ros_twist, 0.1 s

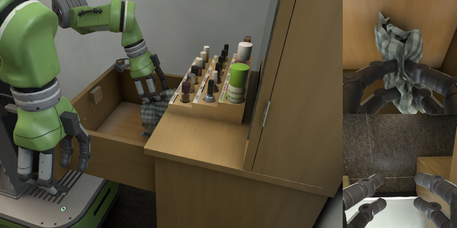R 453 -362 211, 0 0 -100, 0 100 0, 37, tips 19 -27 147, 18 27 147, -18 26 147, -18 -27 146. L 479 37 136, 34 7 -94, -1 100 7, 2, tips 19 10 145, 18 -8 145, -18 -3 141, -18 13 146. Base. Camera 725 -613 564, -24 78 -57, 95 30 1

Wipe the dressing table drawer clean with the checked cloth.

right_twist: {linear: {x: 0.000, y: 0.000, z: 0.000}, angular: {x: 0.00, y: 0.00, z: 0.00}}
right_gripper: {position: 0.037}
right_thumb: {thumb_x: 0.000, thumb_y: 0.000, thumb_z: 0.000}
right_index: {index_x: 0.000, index_y: 0.000, index_z: 0.000}
right_middle: {middle_x: 0.000, middle_y: 0.000, middle_z: 0.000}
right_ring: {ring_x: 0.000, ring_y: 0.000, ring_z: 0.000}
left_twist: {linear: {x: -0.001, y: 0.004, z: -0.014}, angular: {x: 0.00, y: 0.00, z: 0.00}}
left_gripper: {position: 0.000}
left_thumb: {thumb_x: 0.000, thumb_y: 0.000, thumb_z: 0.000}
left_index: {index_x: 0.000, index_y: 0.000, index_z: 0.000}
left_middle: {middle_x: 0.000, middle_y: 0.000, middle_z: 0.000}
left_ring: {ring_x: 0.000, ring_y: 0.000, ring_z: 0.000}
cmd_vel: {linear: {x: 0.000, y: 0.000}, angular: {z: 0.00}}
